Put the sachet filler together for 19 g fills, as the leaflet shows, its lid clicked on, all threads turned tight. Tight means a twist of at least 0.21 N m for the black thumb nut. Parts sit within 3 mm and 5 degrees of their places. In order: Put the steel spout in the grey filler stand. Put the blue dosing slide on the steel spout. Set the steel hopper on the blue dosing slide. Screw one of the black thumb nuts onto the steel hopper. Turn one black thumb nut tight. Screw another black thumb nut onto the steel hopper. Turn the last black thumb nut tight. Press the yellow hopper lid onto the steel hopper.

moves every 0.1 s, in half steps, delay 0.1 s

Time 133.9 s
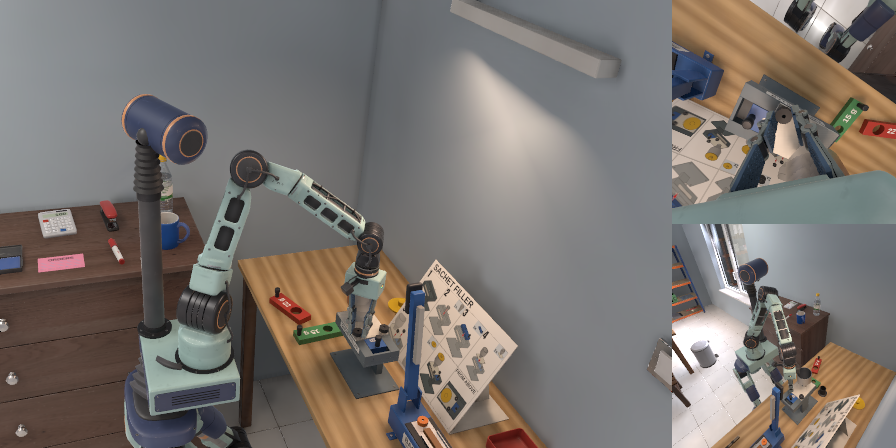C528 R543780623500600499408500539027e464672630

R500500500500536500500
R500500500500568500500e497514532
R500502500500594500500
R500502500500608500500e499530555
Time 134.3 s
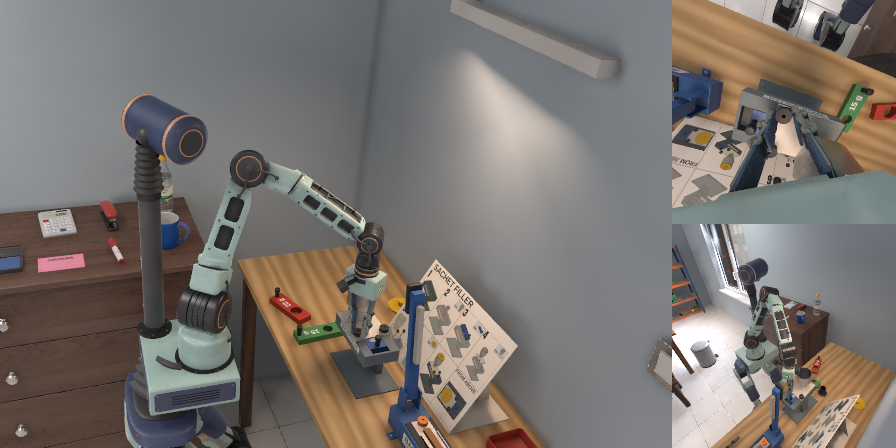C528 R543780623500600500423500564027e464673633

R500502500500610500500
R500502500498610501500
R500502500500610500500e502542558
R500502500500612500500
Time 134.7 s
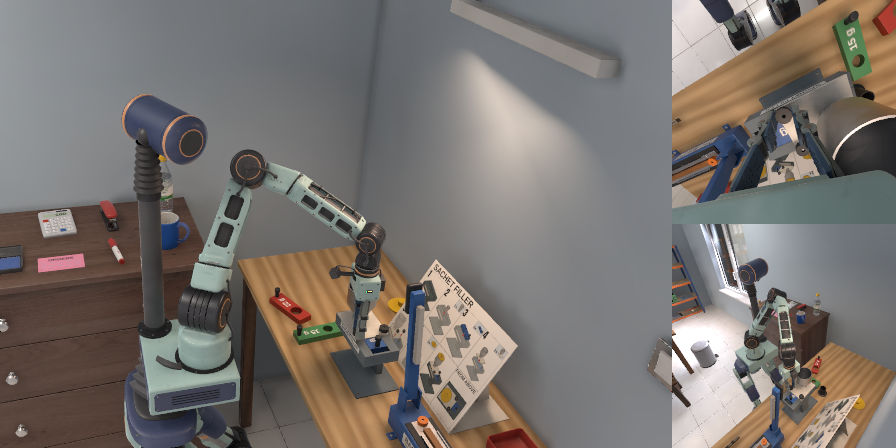C528 R543780622500600499494501600027e464680645

R501504502498610501500e506550557
R501504502500610500500
R501504502500612500500e508554551
R501504502500608500500
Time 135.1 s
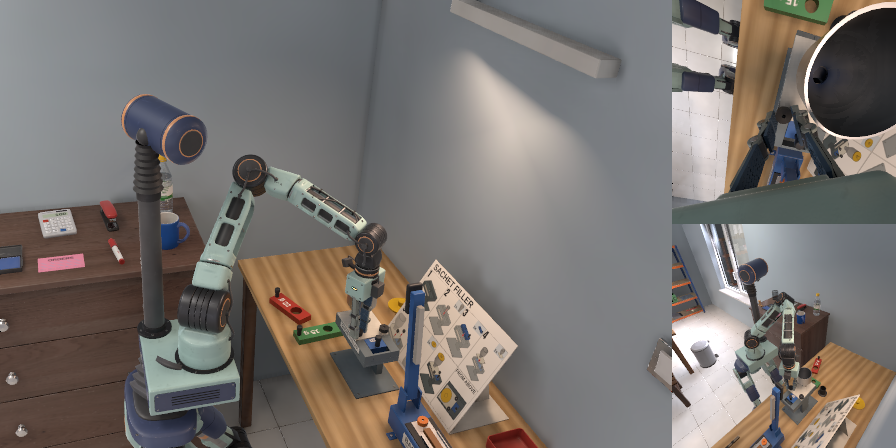C528 R543780622500600500571500570027e465690657

R501504502500610500500e511554543
R501504502500610500500
R503504501498610501500e513554534
R503504501498610501500
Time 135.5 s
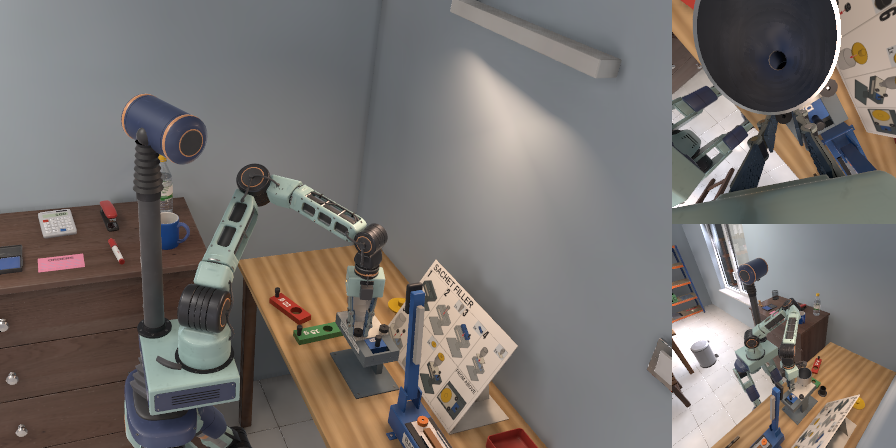C528 R543780622500600500600500495027e467701666

R503504501500610500500e515554528
R503504501500608500500
R504504500500610500500e516550521
R504504498500610500500
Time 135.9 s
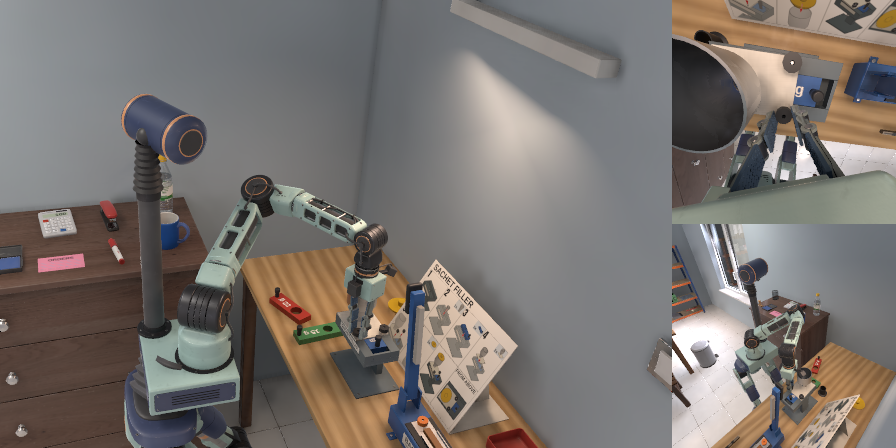C528 R543780623499600500563500422027e470712672

R504504498497608499500e516548515
R504506498497612499500
R504506498499598498510e514544511
R505506498500536500507
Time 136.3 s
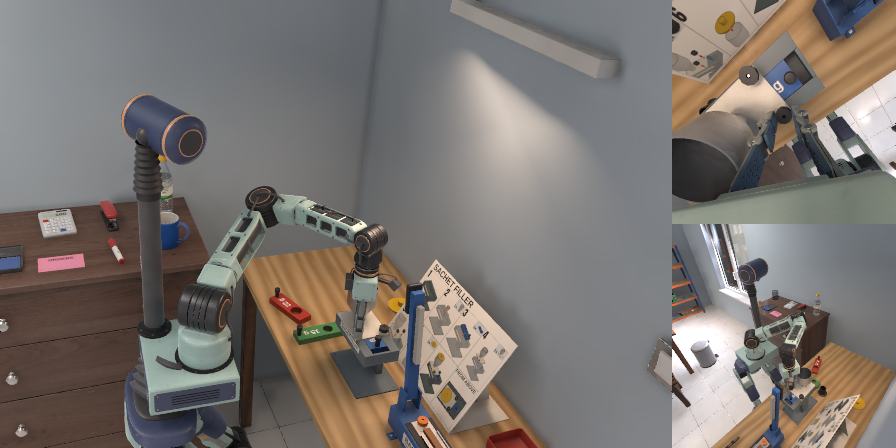C528 R543780623500600500484500401027e473722675

R503504497498468501500
R499498498500422500500
R498498501500398500500e484460490
R500500500500390500500
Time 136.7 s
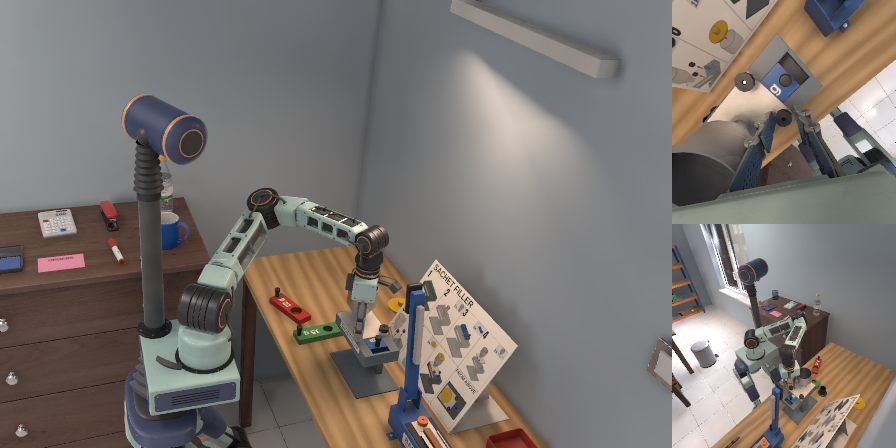C528 R543781623500600500494500400034e473721674

R500500500500392500500e484458485
R500500500500388500500
R501500502500390500500e485454481
R501498502500390500500
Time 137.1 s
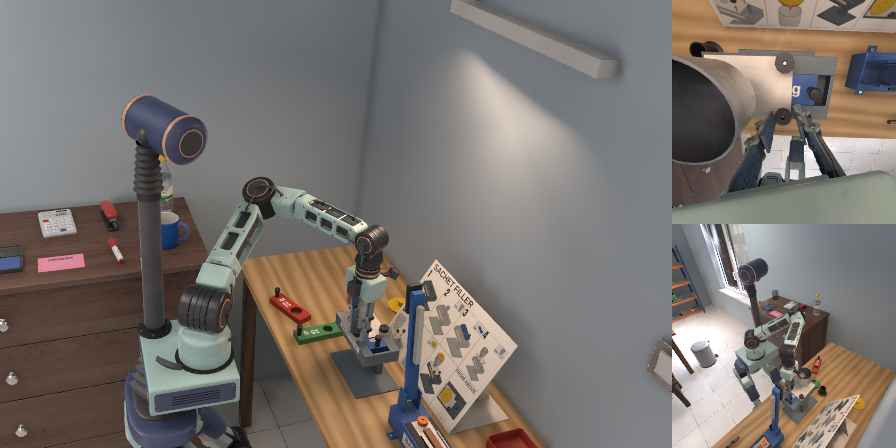C528 R543781622499600499570500429034e470711671

R498500501500390500500e487454475
R498500501502390499500
R500500500502390499500e488452468
R500498500500390500500
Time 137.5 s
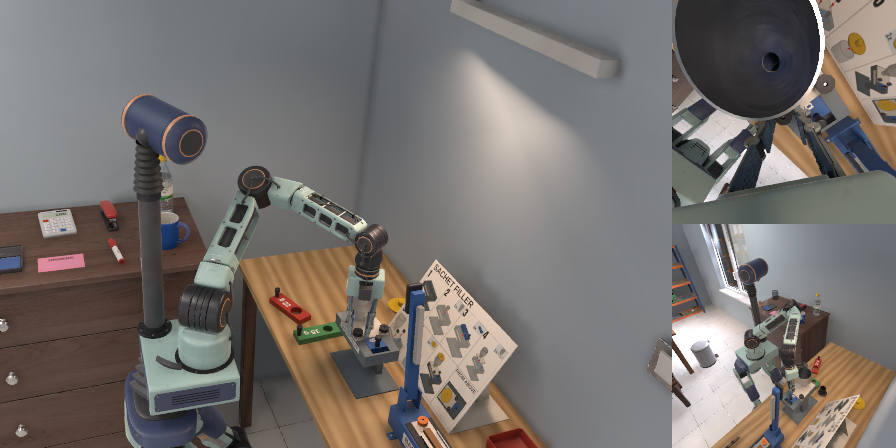C528 R543781623500600500600500504034e467700665

R500498500500390500500
R500498500500388500500e491450456
R500500500500388500500
R499500503500392500500
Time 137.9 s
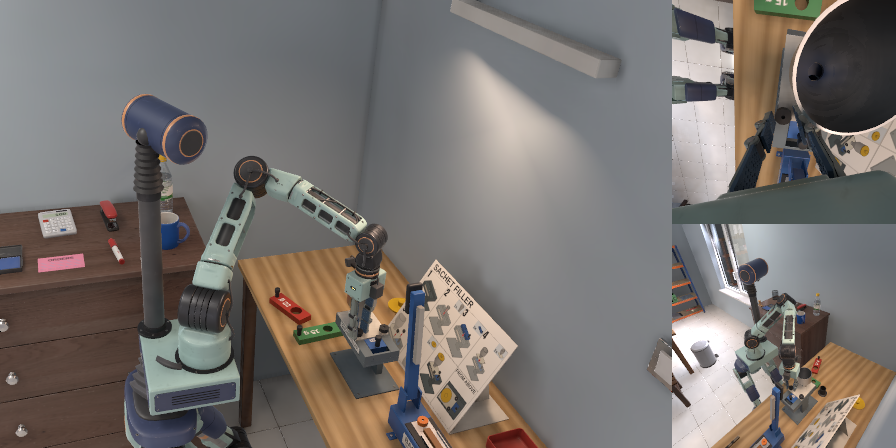C528 R543781622500600500563501578034e465689656

R500498500500392500500e495458450
R500498500500392500500
R501500502500392500500e500464447
R500500500500390500500
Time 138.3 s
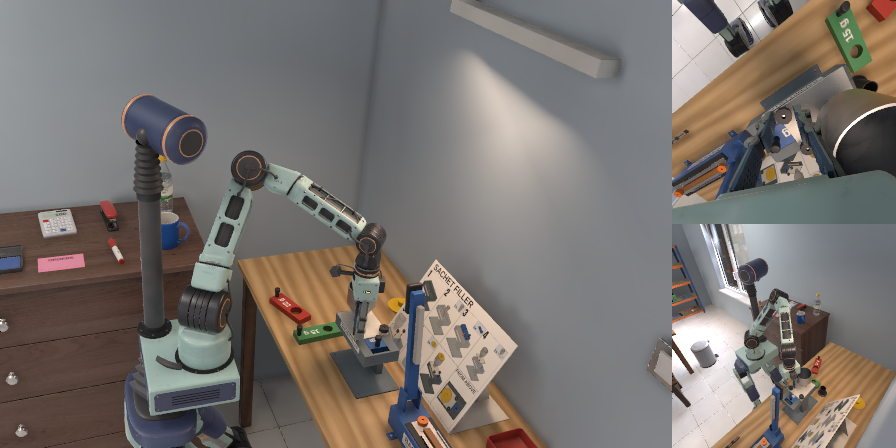C528 R543781623499600499485501599034e464680645

R500500500500390500500e503472448
R500498500502392499500
R500498500500392500500e503480454
R500498500500388500500
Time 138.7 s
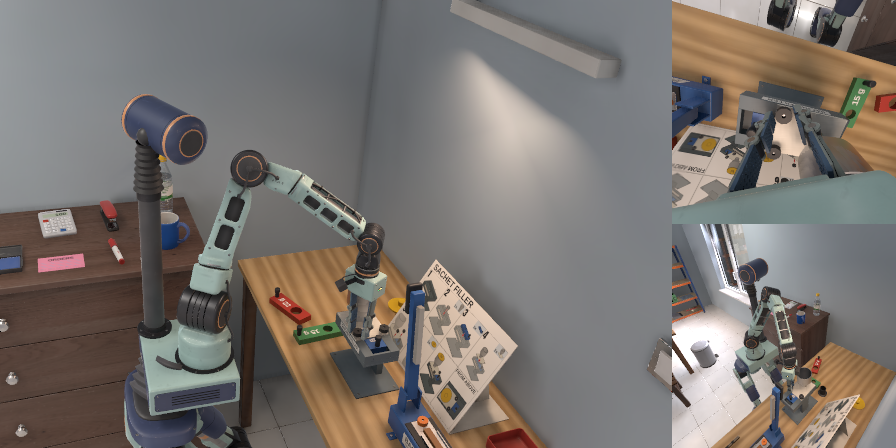C528 R543781623500600499417500556034e464673633

R500500500500390500500
R500500500500390500500e504488465
R500500500500404500481
R501500502500462500500
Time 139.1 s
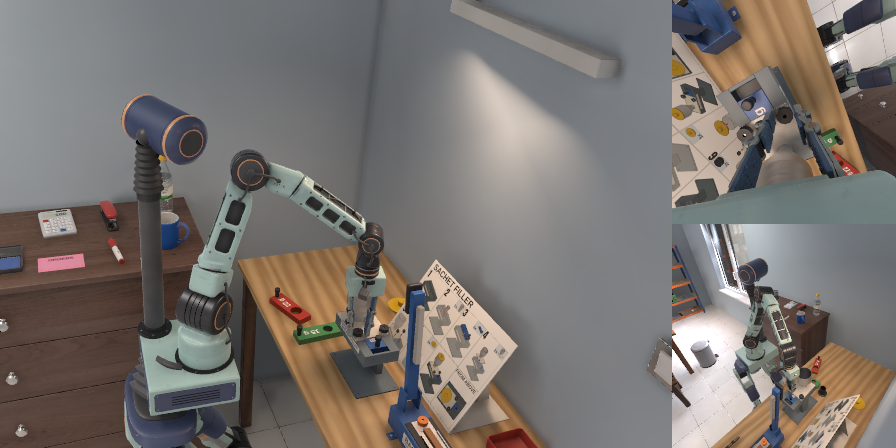C528 R543781622500600499403499475034e466670624

R500500500500534500500e497502512
R503500501500580500500
R501500502500602500500e493510534
R501500502500610500500
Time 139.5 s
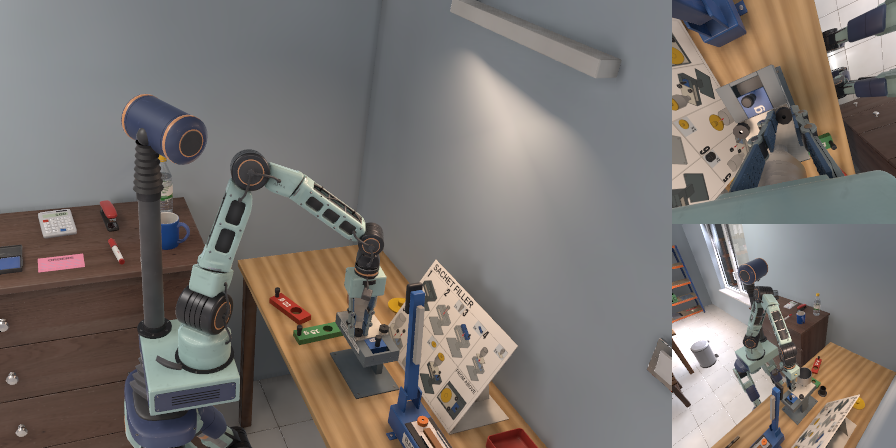C528 R543781622499600499401499484026e466670625

R501500502500612500500e493518547
R501500502500612500500
R501500502500612500500e495526553
R501502502500610500500
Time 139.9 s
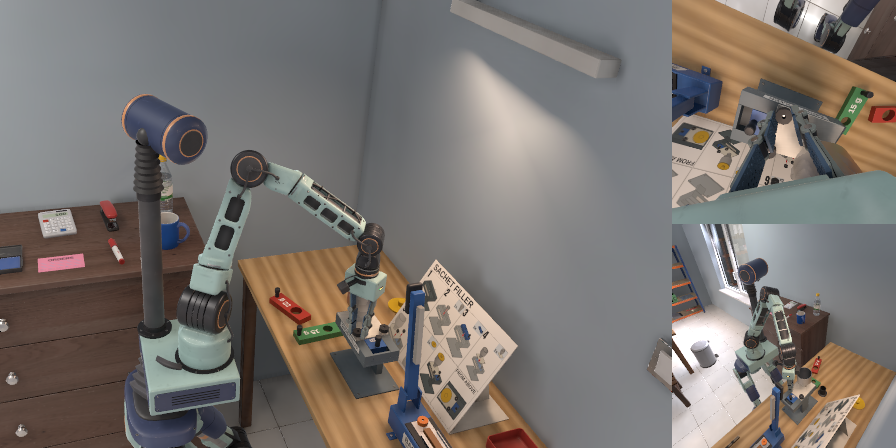C528 R543781622499600500422500563026e464673634

R501502502498610501500e498534558
R501502502500610500500
R501502502500610500500e501542559
R501502502498610501500
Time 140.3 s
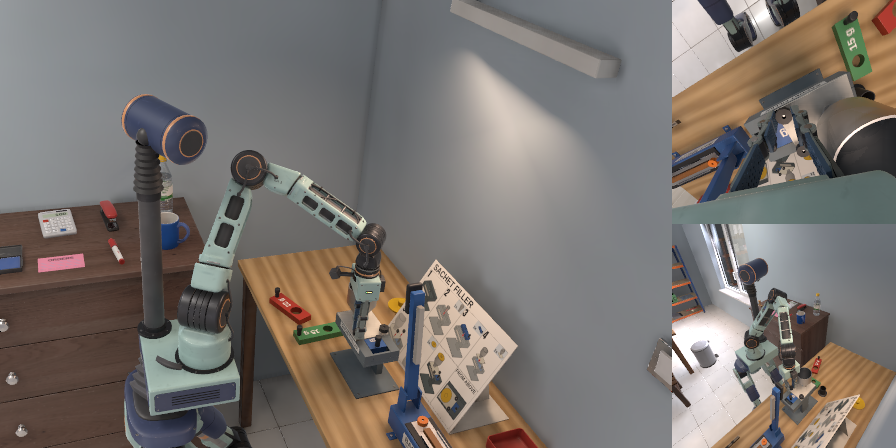C528 R543781622500600500495500600026e464680645

R501502502498612501500e504550557
R501502502500610500500
R501502502498608501500e507552549
R501504502498610501500
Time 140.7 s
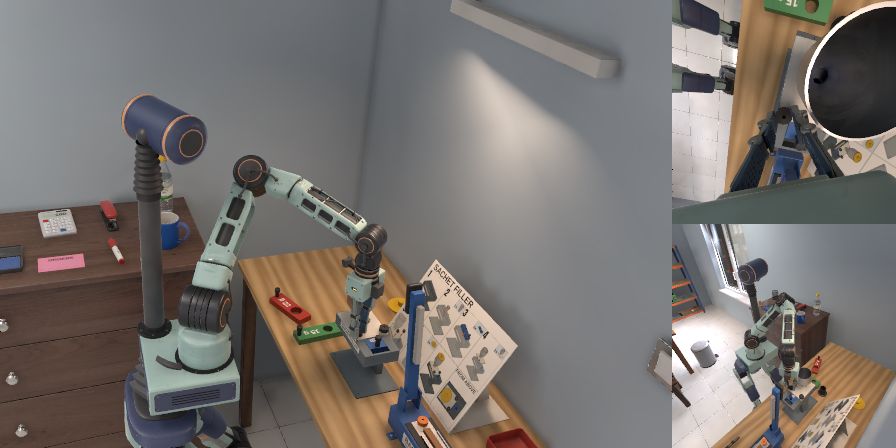C528 R543781622500600500571500571026e465690657

R501504502498610501500e510554542
R501504502498610501500
R503504501498610501500e512556536
R502504499500610500500
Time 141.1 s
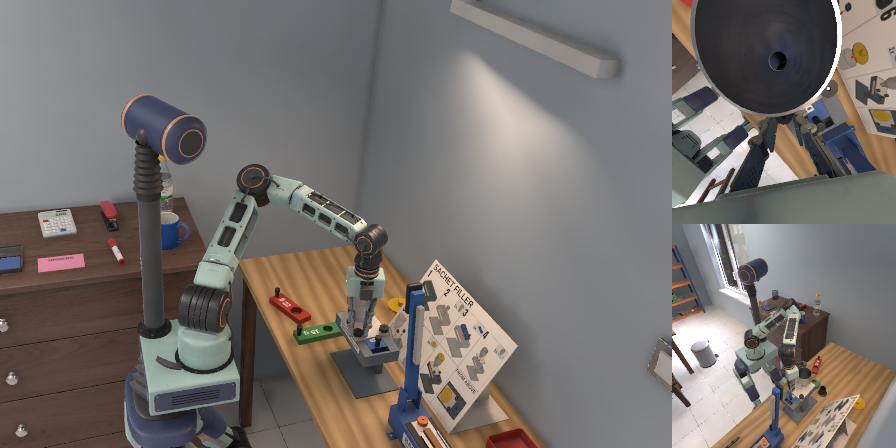C528 R543781623500600500600500494026e467701666

R502504499498610501500e515554528
R502504499498610501500
R502504499500608500500e515550519
R502504499500612500500
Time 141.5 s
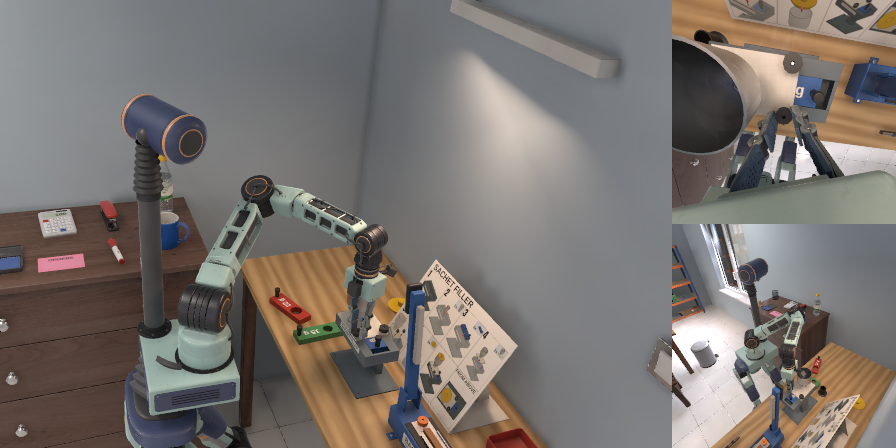C528 R543781623500600500564500423026e470712672

R502504499498610501500e515550518
R504504498498612501500
R504504498498604501500
R504504498499562498500e510530507
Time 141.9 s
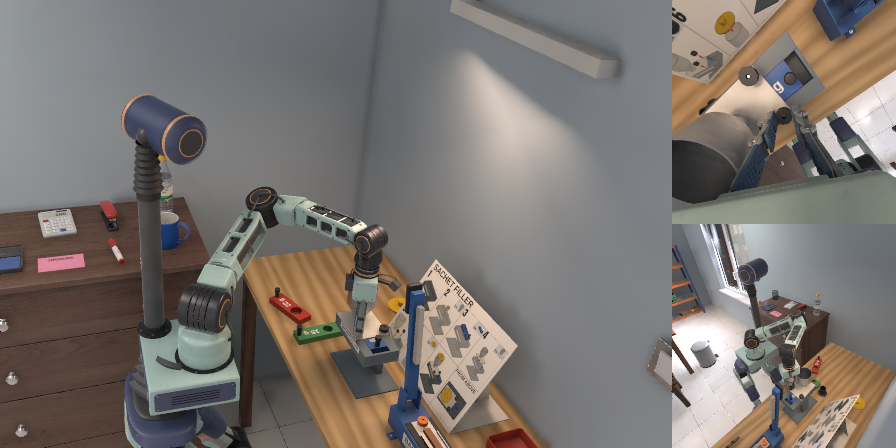C528 R543781623499600500484500401026e473722675

R504504498499522498500
hold
hold
R500500500500500500500
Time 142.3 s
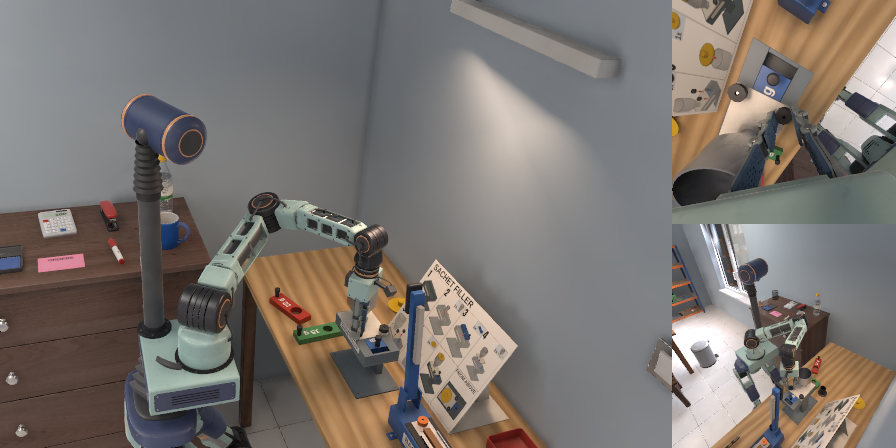C528 R543781623500600500457500410026e474726676

hold
hold
hold
R502502499500472500510
R504504498500440500508
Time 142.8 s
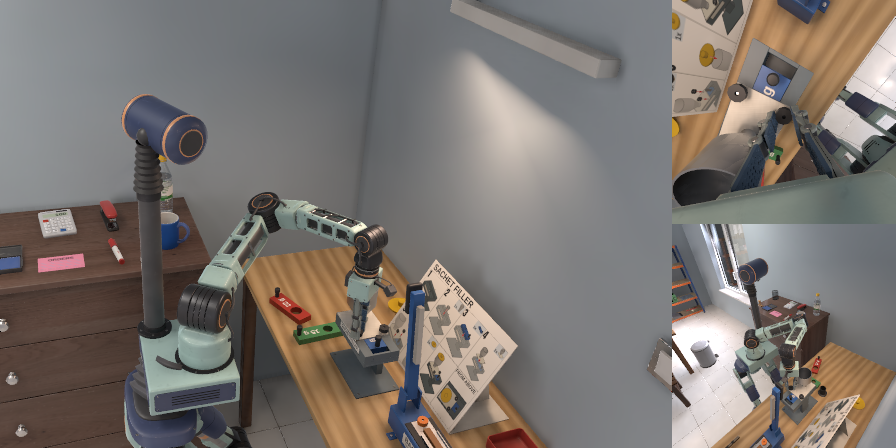C528 R543781623500600500457500410026e474726676

R504504498500416500500e492472493
R499502498500400500500
R497500499500394500500e484462490
R500498500500390500500
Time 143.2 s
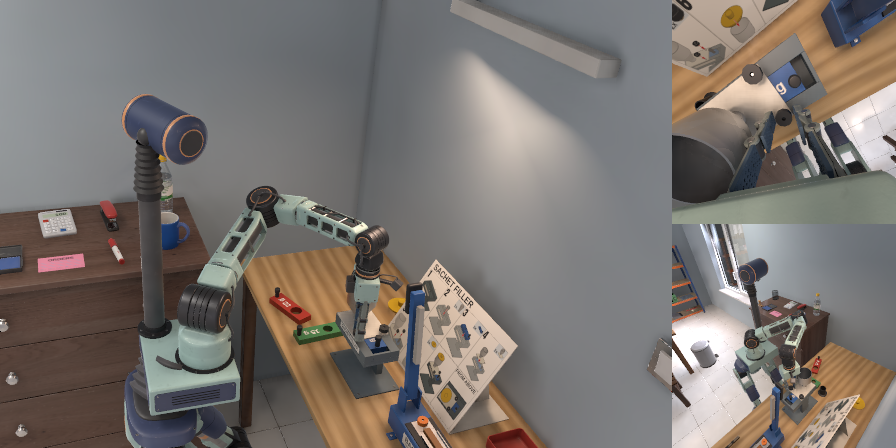C528 R543781623499600500515500401034e472719674

R501500502500390500500e484456483
R500500500500392500500
R500498500500390500500e486454478
R500498500502388499500
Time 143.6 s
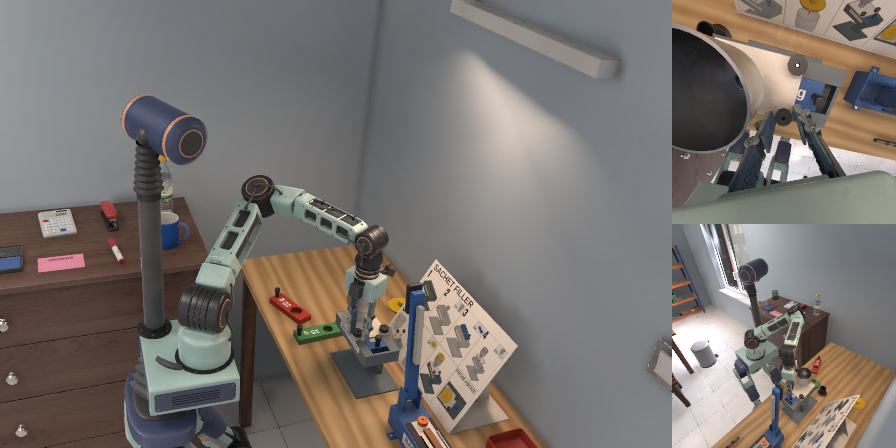C528 R543781623499600499583500444034e469709670

R498500501502390499500e488452473
R498500501500392500500
R501500502500392500500
R500498500500392500500e490452463
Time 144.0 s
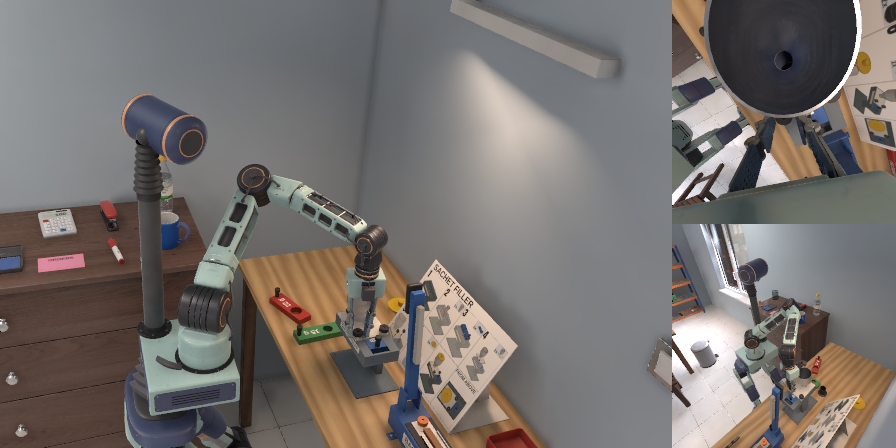C528 R543781623500600500597501526034e466698664

R500498500500390500500
R499500503500390500500
R500500500500392500500e494456452
R500498500500392500500
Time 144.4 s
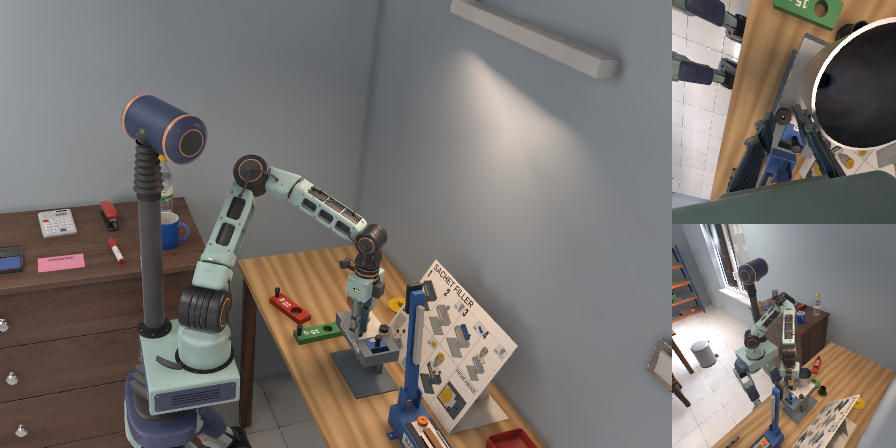C528 R543781623499600499546501589034e465687654

R500498500500390500500e498460448
R500498500502388499500
R500500500500392500500e500466447
R500500500500392500500
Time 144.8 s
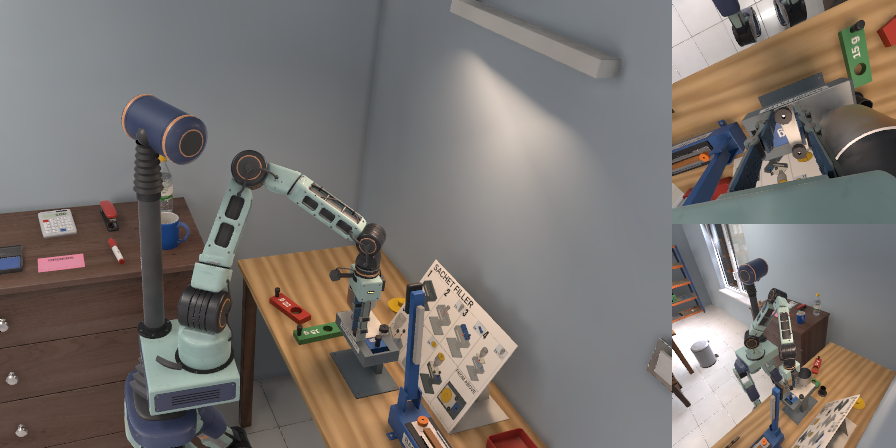C528 R543781623499600500464500593034e464678642

R501500502500392500500e504474450
R500498500500390500500
R500498500500390500500e504482456
R500500500500392500500
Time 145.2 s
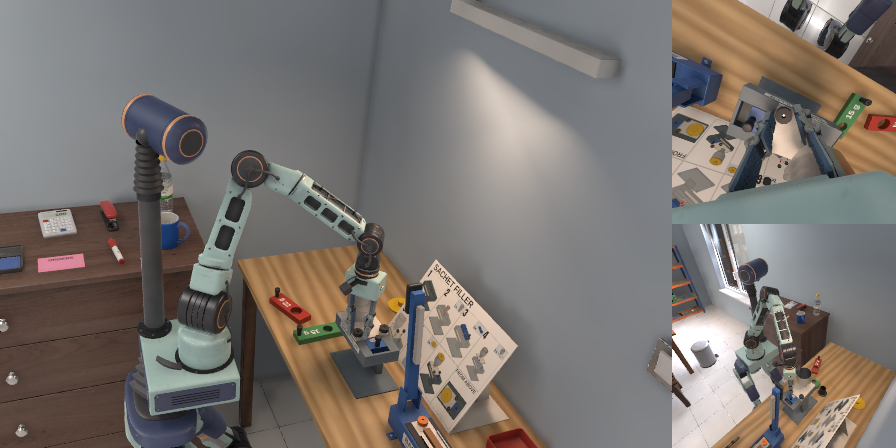C528 R543781623499600499407500536034e465672631

R500500500500392500500e504488465
R500500500500400500481
R500500500502464499500
R500500500502534499500
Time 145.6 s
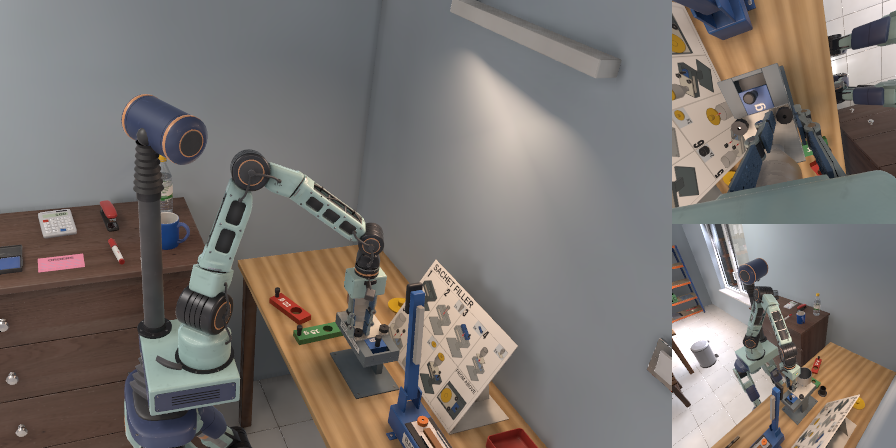C528 R543781623500600499409499459031e466669623

R503500501500580500500e495508528
R503500501500602500500
R503500501500612500500e494516545
R502500499500614500500
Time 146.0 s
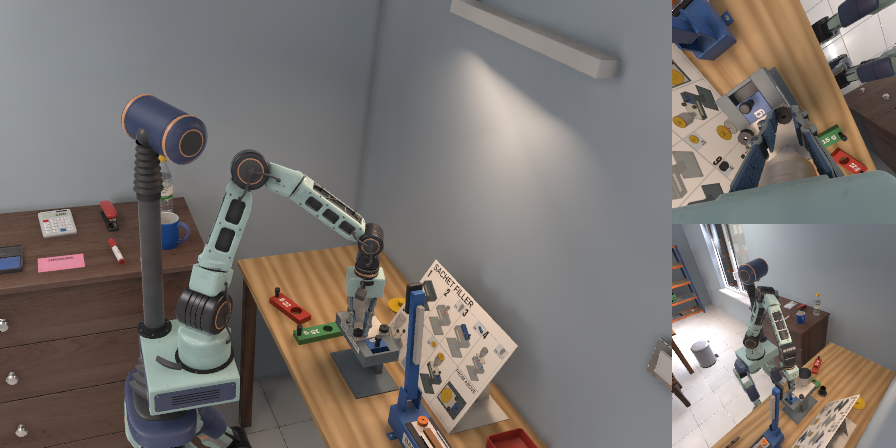C528 R543781623499600500400499504026e465671627

R500500500498612501500e494524553
R500500500498612501500
R500502500498612501500e496532559
R500502500500610500500
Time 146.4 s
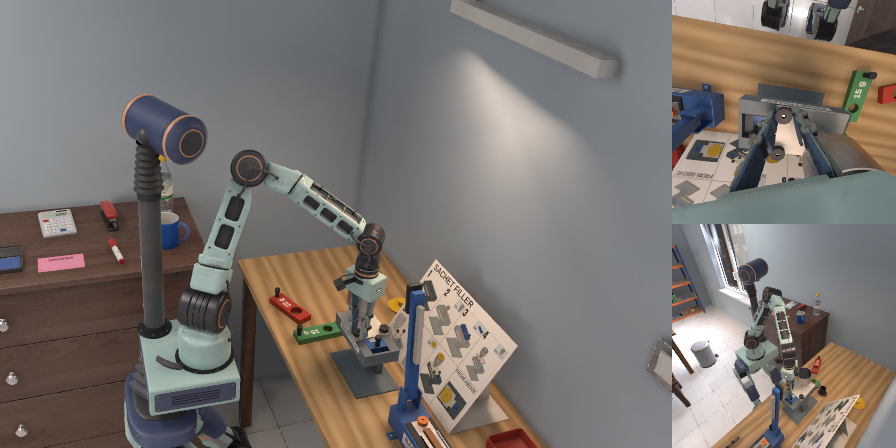C528 R543781623500600500437500578026e464675638

R500502500500610500500e499540560
R500502500498604501500
R501502502498580501500
R501502502500550500500
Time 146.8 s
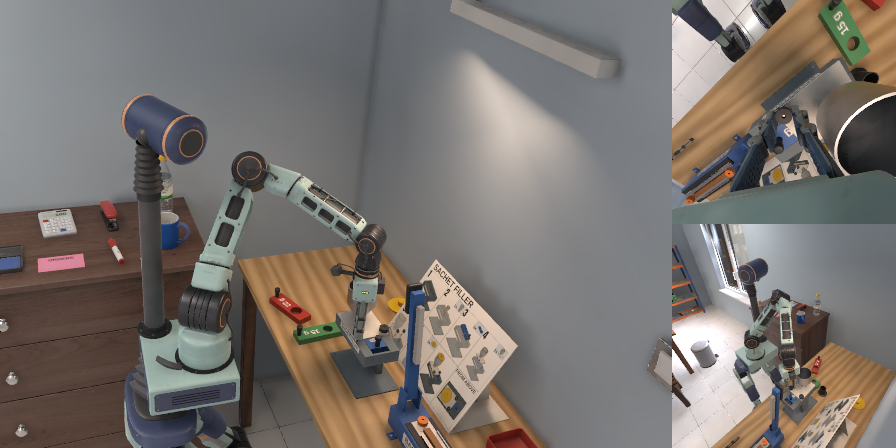C528 R543781622500600500515500599026e464683650

R501502502500540500500
R501502502500536500500e501520522
R501502502500534500500
R501502502500540500500
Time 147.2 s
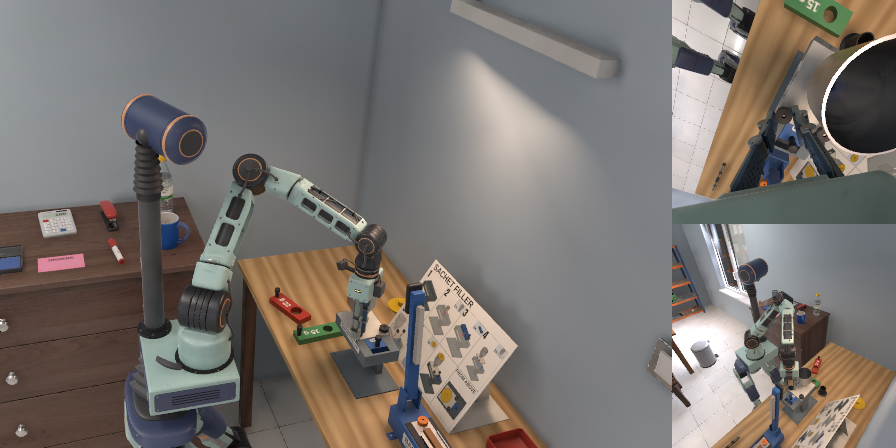C528 R543781622500600500547500588026e465688654

R501502502500568500500
R501504502500594500500e506546541
R501504502498608501500
R501504502498604501500
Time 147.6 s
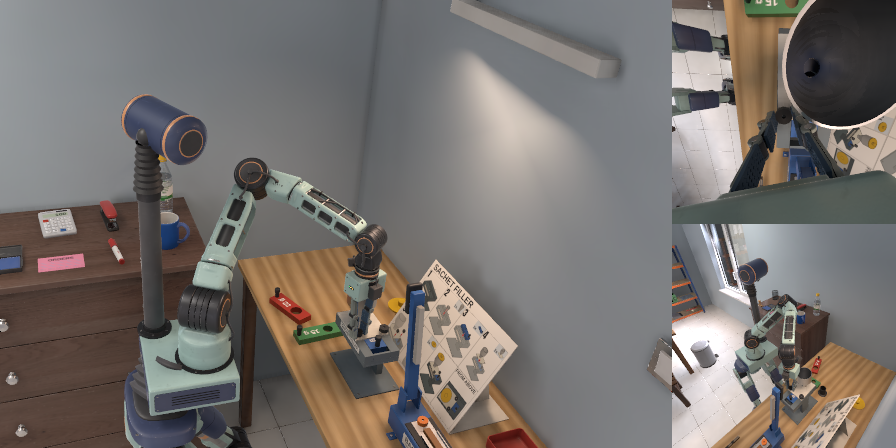C528 R543781622500600500584500554026e465694660

R501504502500580500500e509540529
R501504502500552500500
R501504502500538500500
R501504502500536500500
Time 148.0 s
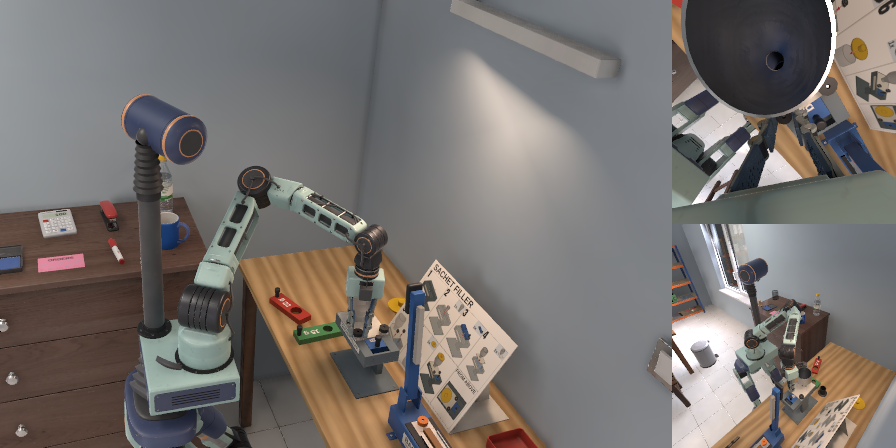C528 R543781622500600500600500497026e467702667

R503504501500536500500
R503504501500542500500
R503504501500568500500e509536520
R503504501500594500500
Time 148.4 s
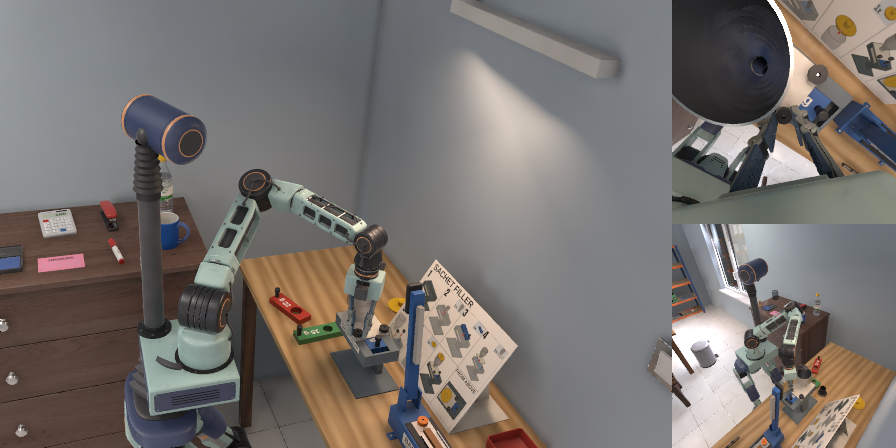C528 R543781622500600500595500468026e468706668

R503504501500606500500e514550522
R503504501500610500500
R504504500498612501500e515548518
R504504498498612501500
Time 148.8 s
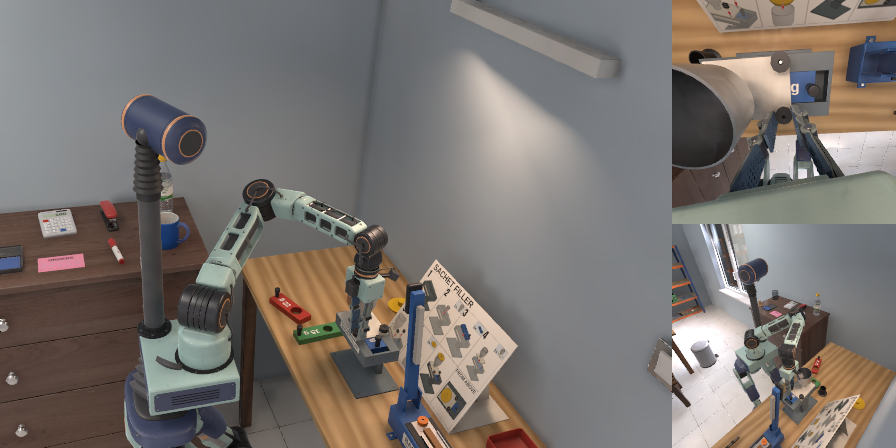C528 R543781623499600500546500411026e471716673

R504504498497612499500e515548513
R504504498497602499500
R504504498497564499500
hold
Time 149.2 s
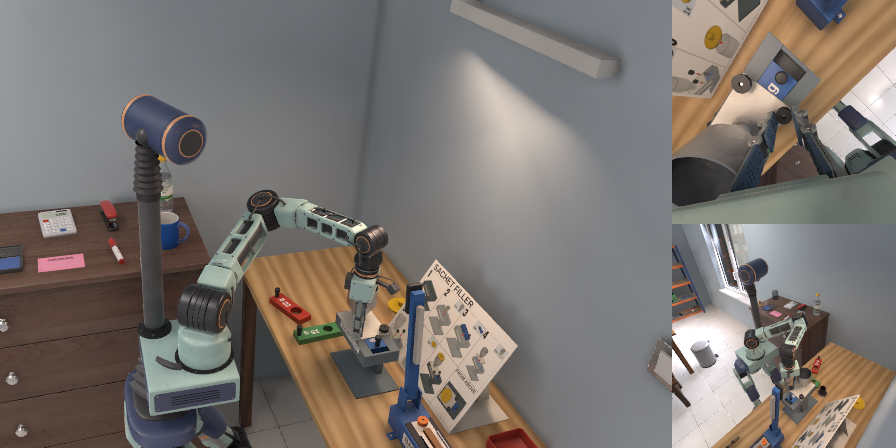C528 R543781623499600500467500406026e474725676

hold
hold
R502500499500500500500
hold
hold
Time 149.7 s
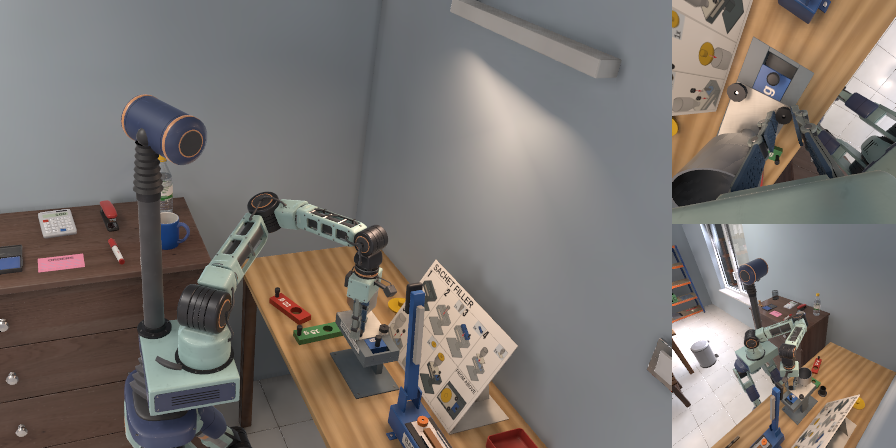C528 R543781623499600500457500410026e474725676

hold
R500500500500500500500
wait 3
R502502499499472498510
R504504498499440498508
R504504498500414500500e492472493
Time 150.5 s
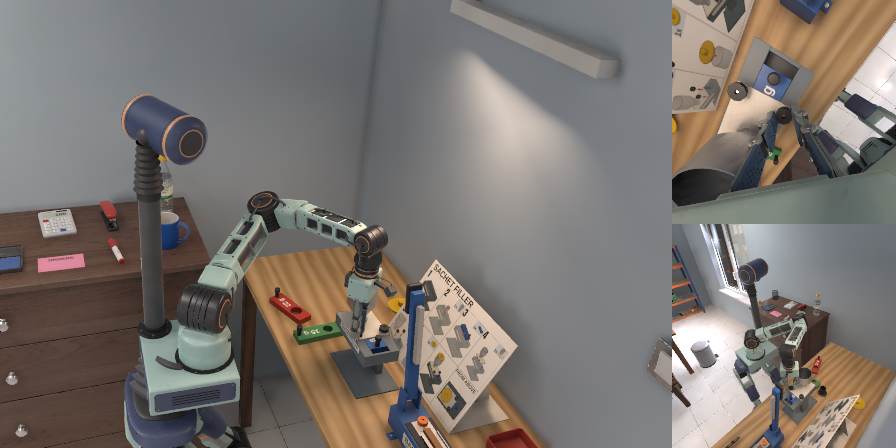C528 R543781623500600500464500407026e473724676

R504504498500400500500
R502504499500390500500e487460486
R502504499500388500500
R502502499500388500500e487456482
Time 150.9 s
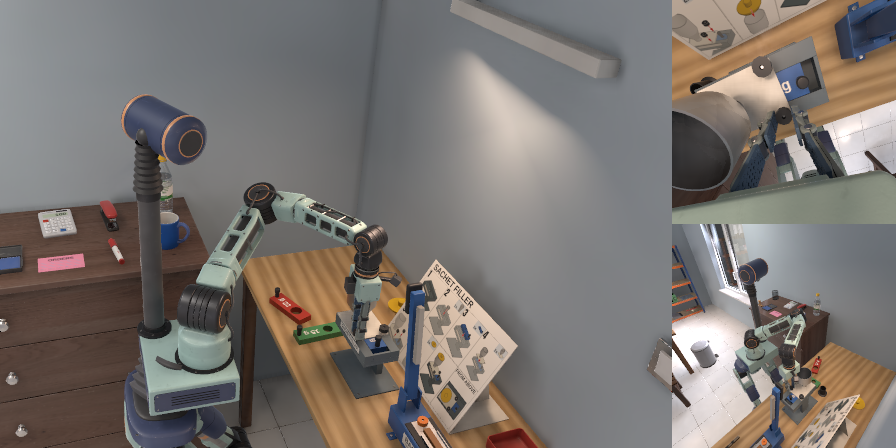C528 R543781623500600500535500406027e471717673

R500498500500390500500
R500500500500392500500
R500500500500390500500e487452475
R498500501500390500500
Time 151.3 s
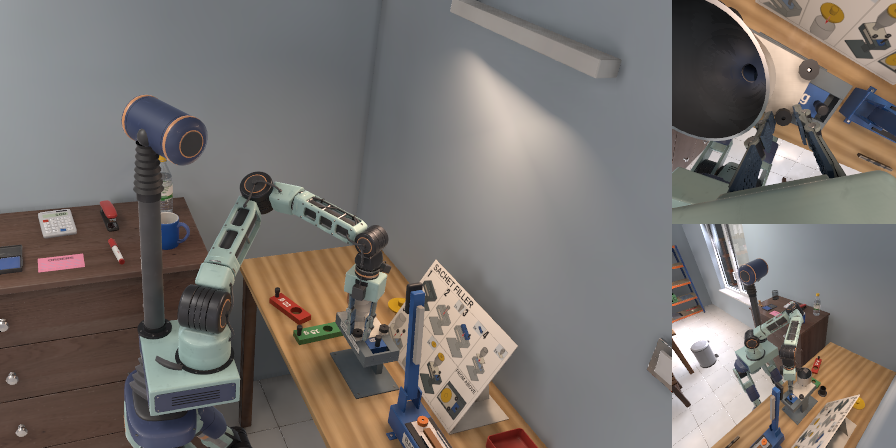C528 R543781623499600499593500464034e468706668

R499500503500390500500e488450468
R500498500502392499500
R500498500500390500500e493452459
R500500500500390500500
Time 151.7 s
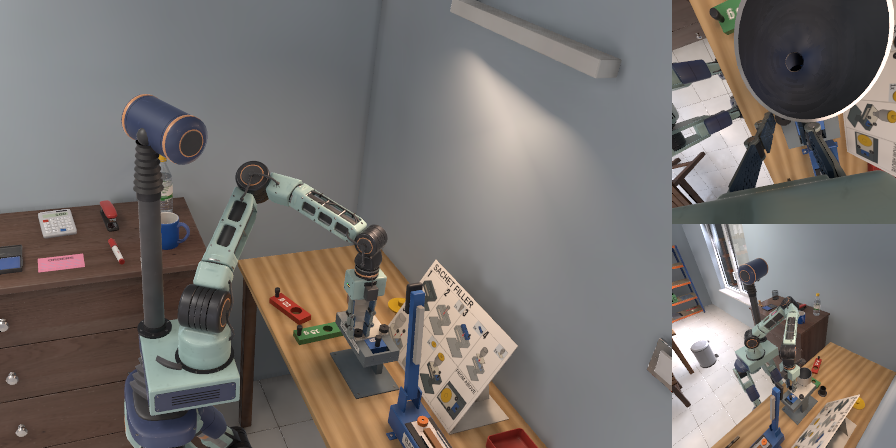C528 R543781623500600500590500544034e466695661

R501500502500392500500e495456454
R500498500500392500500
R500498500500392500500e496458449
R500498500500388500500
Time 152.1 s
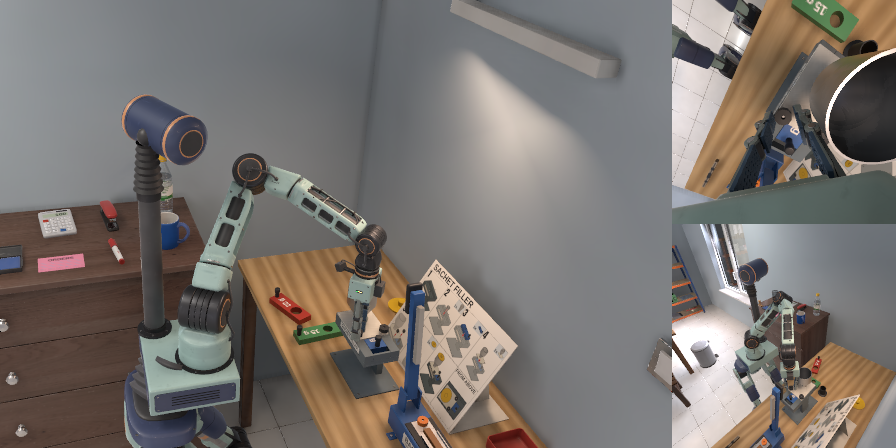C528 R543781623500600499527501596034e464685651

R500500500500390500500e500464447
R500500500500392500500
R500500500500392500500e503472448
R500498500500390500500
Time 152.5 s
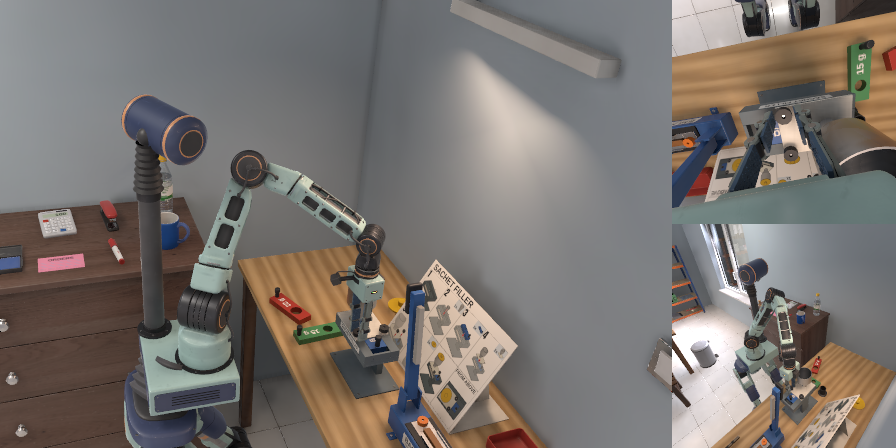C528 R543782623500600499446500584034e464676639

R498498501500392500500e503478454
R501498502500390500500
R500500500500390500500
R500500500500388500500e506488464
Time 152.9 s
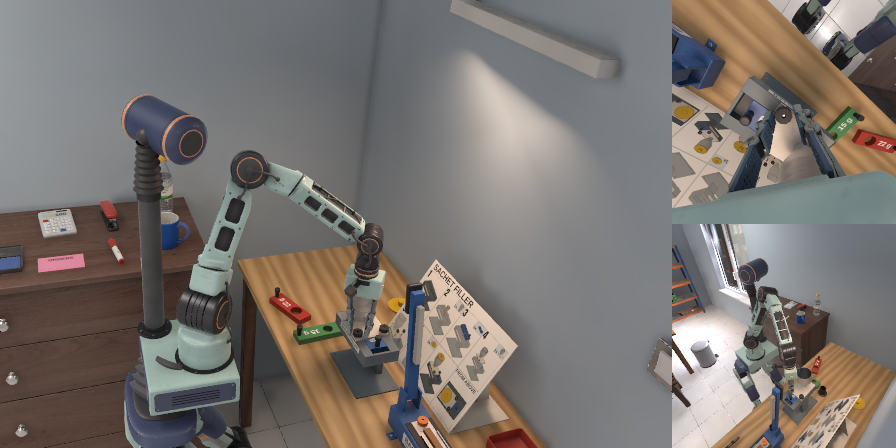C528 R543781623500600499401500517034e465671628

R500500500500402500481
R500500500500464500500
R500500500500532500500
R501500502500578500500e495508527
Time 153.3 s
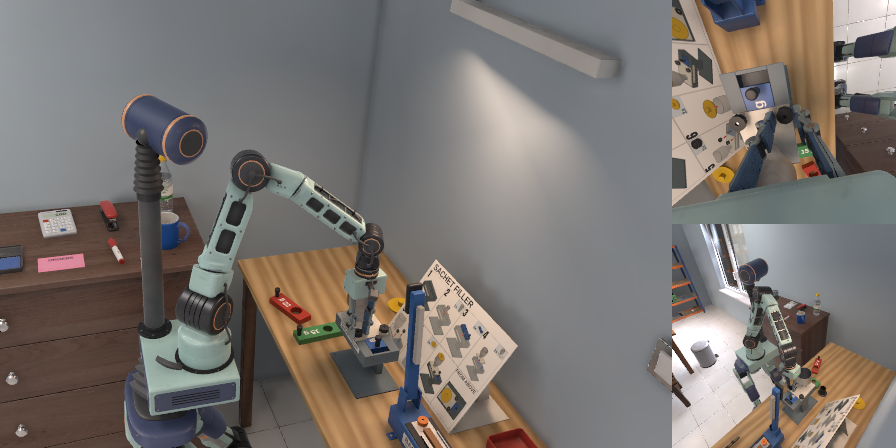C528 R543781622499600499409499458028e466669623

R501500502500602500500
R501500502500612500500e492516541
R501500502500610500500
R501500502500612500500e495522551
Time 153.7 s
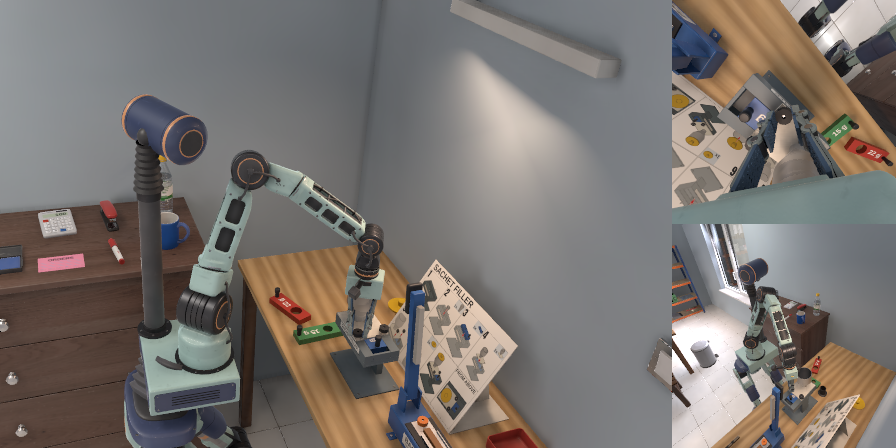C528 R543781622499600499403500525027e465672629

R501502502500610500500
R501502502500610500500e497528556
R501502502500608500500
R501502502498608501500e500538557
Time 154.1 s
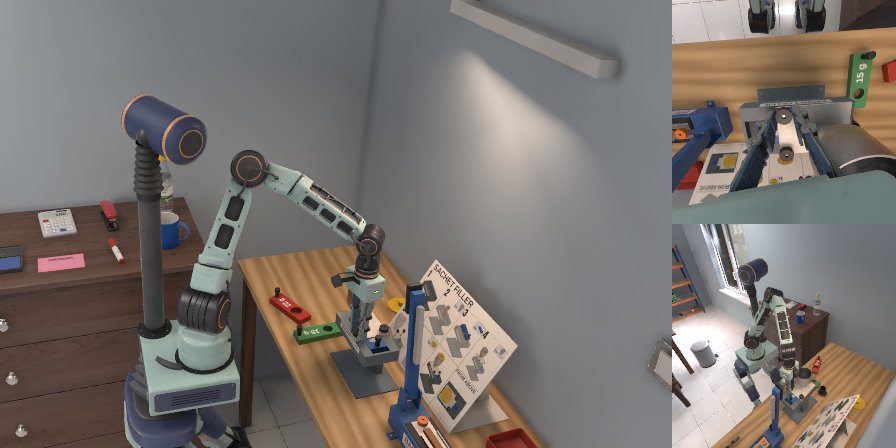C528 R543781622500600500455500589027e464677640

R501502502498612501500
R501502502500610500500e502546556
R501502502500612500500
R501502502498610501500e504552553
